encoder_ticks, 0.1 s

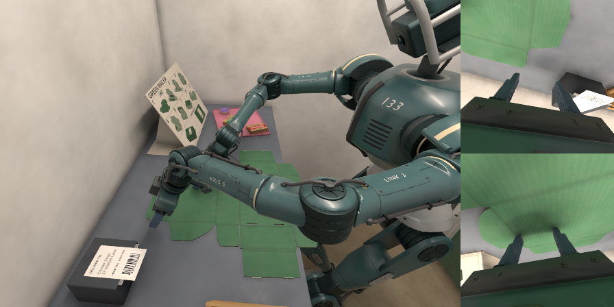R joints 80 20 -100 79 -127 64 -107, 607 -76 20, 50 -2 -86, 2 100 -1, 60. L joints 87 21 -94 59 77 -60 40, 687 136 95, 45 -9 -89, 5 100 -8, 70. Torso joints 335. Base. Camera 505 595 615, -2 -81 -58, -100 1 2
2964,2275,910,2949,608,2774,826,60,3034,2290,977,2718,2920,1370,2506,70,335,0,0,2048

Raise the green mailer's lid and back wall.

2947,2265,904,2928,597,2758,828,60,3018,2263,984,2657,2923,1390,2472,70,335,0,0,2048
